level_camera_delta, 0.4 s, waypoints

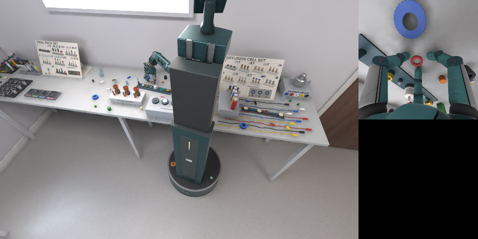R -269 971 1206, 0 100 0, 100 0 8, 42, tips 0 -29 152, 26 15 152, -26 15 153. Base. Camera 986, -3 79 62, 100 3 0

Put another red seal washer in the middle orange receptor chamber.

R500500500500500500490t500505500i496498500m506497500 B500500499
